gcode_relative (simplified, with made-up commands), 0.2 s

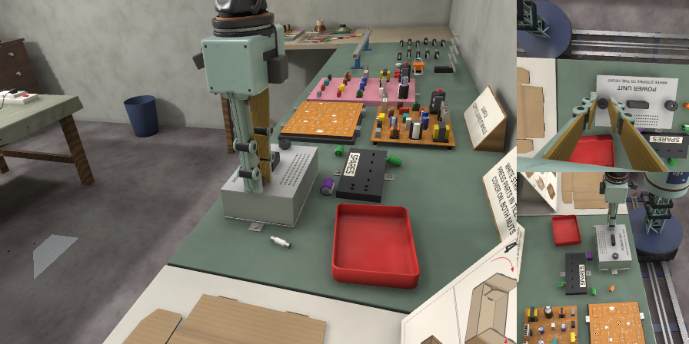R 534 -447 96, 0 0 -100, 99 -11 0, 29. Camera -7 -659 417, 82 32 -48, 32 -94 -9

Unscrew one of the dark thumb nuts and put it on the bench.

G91 G1 X-0.2 Y-0.1 Z0.0 A0.1 B0.0 C0.4 S14.3
